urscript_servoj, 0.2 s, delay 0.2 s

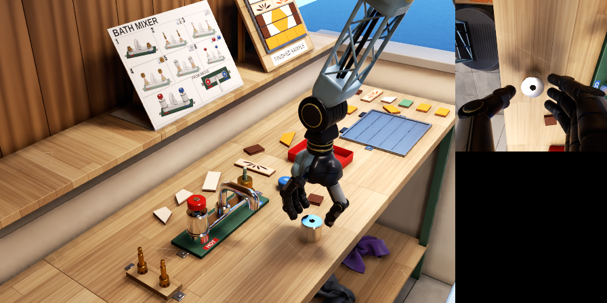R joints 22 27 6 129 -7 24 -7, 535 -140 79, 0 0 -100, 100 -4 0, 62, tips 0 -43 176, 30 40 178, 0 43 179, -30 40 178. Torso joints 574. Camera 111 793 820, 52 -70 -49, -81 -59 -2
servoj([0.3831, 0.4762, 0.1126, 2.2442, -0.1255, 0.4269, -0.1274])
rq_move(151)
set_thumb([0.000, -0.043, 0.176])
set_index([0.030, 0.040, 0.178])
set_middle([0.000, 0.043, 0.179])
set_ring([-0.030, 0.040, 0.178])
set_torso([0.574])

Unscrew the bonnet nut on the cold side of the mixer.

servoj([0.2049, 0.4354, -0.0796, 2.1485, 0.0646, 0.5581, 0.4525])
rq_move(171)
set_thumb([0.000, -0.036, 0.176])
set_index([0.030, 0.035, 0.178])
set_middle([0.000, 0.038, 0.179])
set_ring([-0.030, 0.036, 0.178])
